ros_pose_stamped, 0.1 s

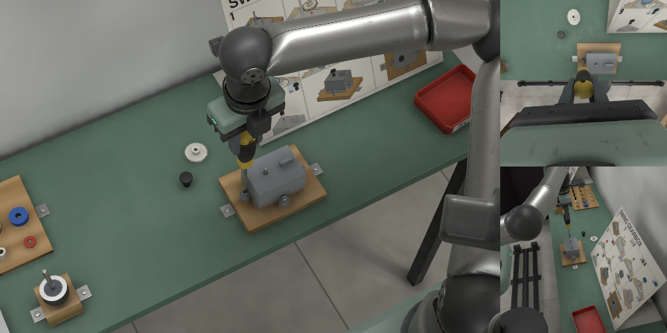R 450 144 213, 1 0 -100, 9 -100 0, 31. Camera -165 480 1331, 44 -25 -86, -47 -88 1
pose: {position: {x: 0.4498, y: 0.1444, z: 0.2133}, orientation: {x: 0.999, y: 0.045, z: 0.007, w: 0.002}}
gripper: {position: 0.0312}

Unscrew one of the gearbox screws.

pose: {position: {x: 0.4495, y: 0.1440, z: 0.2168}, orientation: {x: 0.999, y: 0.041, z: 0.007, w: 0.002}}
gripper: {position: 0.0250}
